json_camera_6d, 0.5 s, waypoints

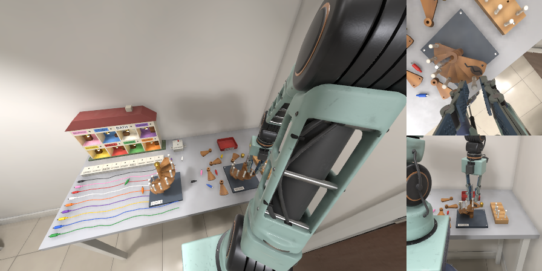R 241 161 653, 0 75 67, 97 17 -19, 24. Base. Camera 729, 0 -74 -67
{"arm": {"position": [0.241, 0.161, 0.653], "rotation": [0.255, -0.645, 0.720, 0.967, 0.169, -0.191], "gripper": 0.024}, "base": [0.000, 0.000, 0.000]}

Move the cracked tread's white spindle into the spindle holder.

{"arm": {"position": [0.241, 0.161, 0.653], "rotation": [0.255, -0.646, 0.720, 0.967, 0.169, -0.191], "gripper": 0.001}, "base": [0.000, 0.000, 0.000]}
